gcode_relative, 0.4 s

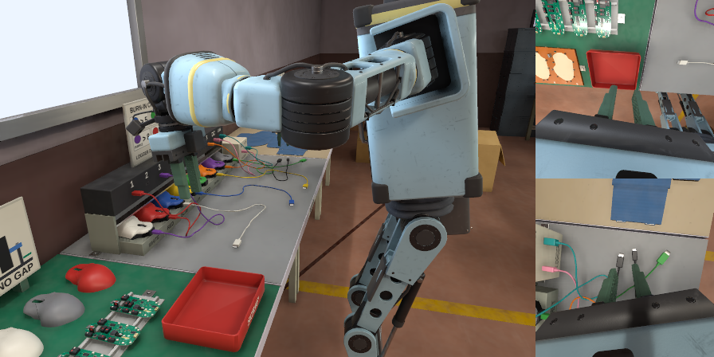R 421 -500 92, 14 -39 -91, -94 -34 0, 26. L 406 443 248, -14 2 -99, -17 -99 0, 28. Base. Camera 83 1078 526, 24 -91 -35, -97 -25 -1

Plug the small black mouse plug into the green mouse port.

T1 G91 G1 X-13.1 Y-25.4 Z-28.8 A-0.1 B-0.2 C-5.7 S25.7
